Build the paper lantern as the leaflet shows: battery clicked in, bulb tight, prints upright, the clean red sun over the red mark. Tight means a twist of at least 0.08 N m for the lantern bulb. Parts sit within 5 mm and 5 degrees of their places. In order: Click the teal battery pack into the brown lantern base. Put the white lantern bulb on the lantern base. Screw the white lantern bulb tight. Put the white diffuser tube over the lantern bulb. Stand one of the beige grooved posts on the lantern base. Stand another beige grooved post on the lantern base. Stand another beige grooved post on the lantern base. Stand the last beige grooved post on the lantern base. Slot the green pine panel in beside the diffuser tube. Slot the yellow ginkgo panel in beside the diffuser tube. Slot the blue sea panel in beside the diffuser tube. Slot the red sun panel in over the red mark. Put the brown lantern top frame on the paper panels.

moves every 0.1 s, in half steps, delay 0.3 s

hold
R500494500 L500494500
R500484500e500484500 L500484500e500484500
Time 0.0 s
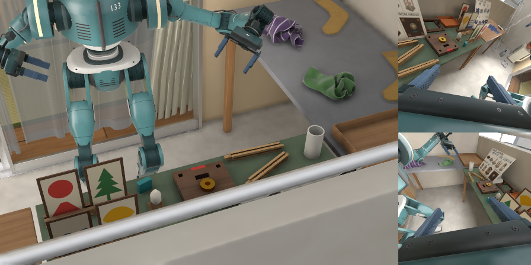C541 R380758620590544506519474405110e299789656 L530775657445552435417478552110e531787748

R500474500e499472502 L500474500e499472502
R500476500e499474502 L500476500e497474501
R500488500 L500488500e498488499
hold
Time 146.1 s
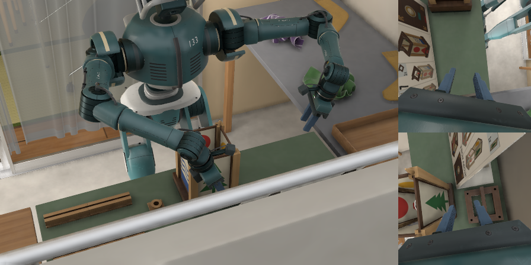C541 R519794525536591520541504409044e431734549 L590797600466594500498500600042e607746676

R503586458493506502500
R501574475495506502500
R502550488
R501522496
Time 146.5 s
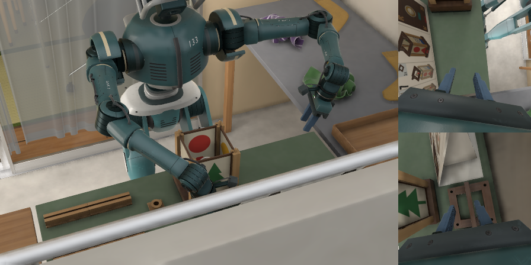C541 R520813512536592516537502407044e441747549 L590797600466594500498500600042e607746676

hold
hold
hold
hold
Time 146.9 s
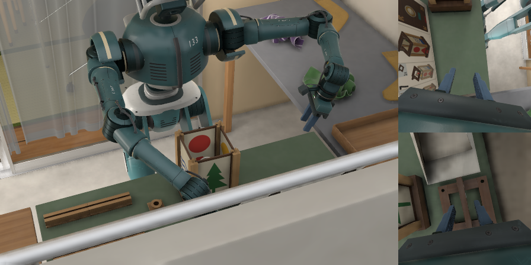C541 R521822510536592514536501407044e445754550 L590797600466594500498500600042e607746676

R502524501
R503548503
R503552503
R500542500
R499524502
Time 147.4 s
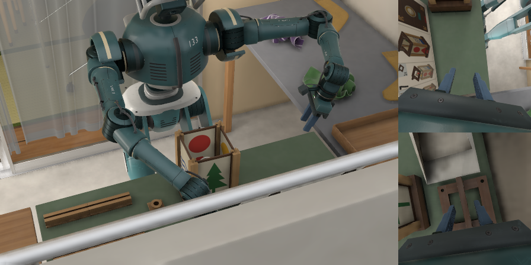C541 R521824510536592514535500406044e446755551 L590797600466594500498500600042e607746676

hold
hold
R500500500500500500460
R500500500500500500460
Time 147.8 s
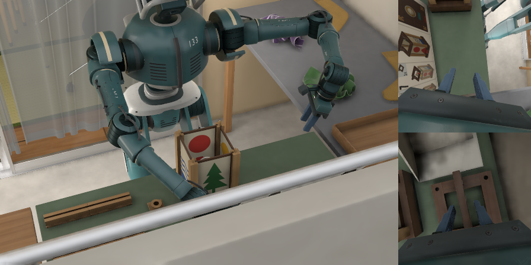C541 R521833511536592514535500407044e448761552 L590797600466594500498500600042e607746676

R500500500500500500460
R500500500500500500467
hold
hold
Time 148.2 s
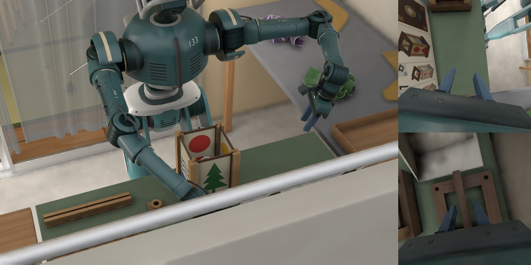C541 R521833511536592514535500406033e448761552 L590797600466594500498500600042e607746676

hold
hold
R500458500501498503500
R499414504503498503500
R496392505505498504500
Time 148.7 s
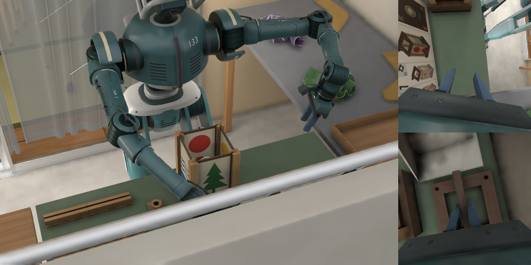C541 R521833511536592514535500406016e448761552 L590797600466594500498500600042e607746676

R493396508509496505500e499440497 Le499500502
R488398508509494505500
R487398512509494505500
R483400515509496505500
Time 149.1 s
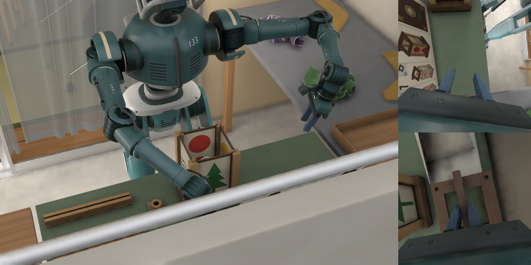C541 R520818511533593516536503407016e446752550 L590797600466594500498500600042e607746676

R480402518508496507500
R478404524508496507500
R477406532509496505500
R477412543507496505500
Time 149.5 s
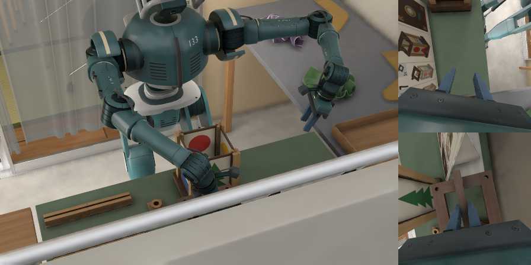C541 R517796513528593523540510409016e445740551 L590798600466594500498500600042e607746676

R479418554507496505500
R484432571505498504500e457448507
R489448584503500503500e450452508
R496466593e450464508
